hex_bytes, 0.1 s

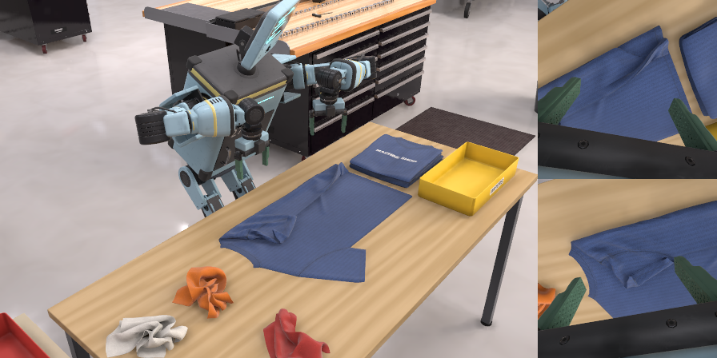R -74 910 1612, -1 100 1, 68 0 73, 110. L 204 917 1909, 0 100 1, 99 -1 13, 110. Base. Camera 1138, -1 51 86, 100 2 0

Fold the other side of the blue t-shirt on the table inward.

800800800800800800000800800800800800800008868800800
